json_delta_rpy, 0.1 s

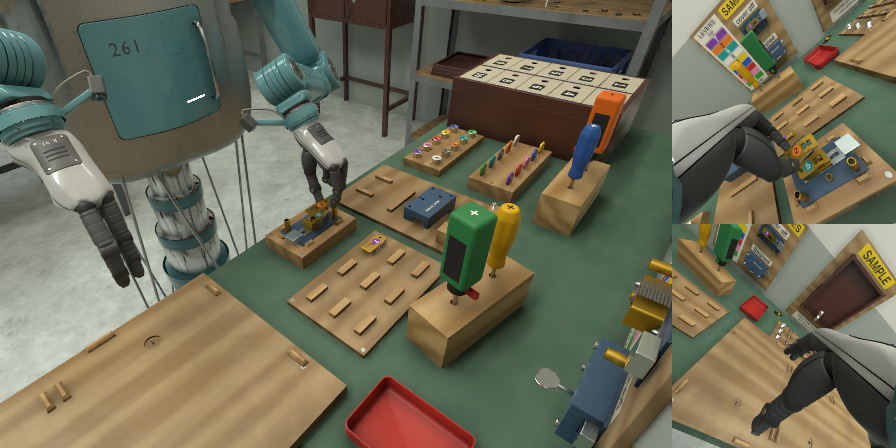R 423 -209 1005, 0 0 -100, 100 0 0, 96, tips 15 -12 123, 21 106 124, 4 106 125. L 396 141 888, 6 -5 -100, -98 -18 -4, 7, tips 15 -31 124, 15 -61 125, 7 -45 63. Base. Camera 884 -252 1317, -60 51 -61, 67 75 -3

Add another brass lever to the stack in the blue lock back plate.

{"left": {"position": {"x": -1.8, "y": 0.3, "z": -4.2}, "grip": 0.00}}
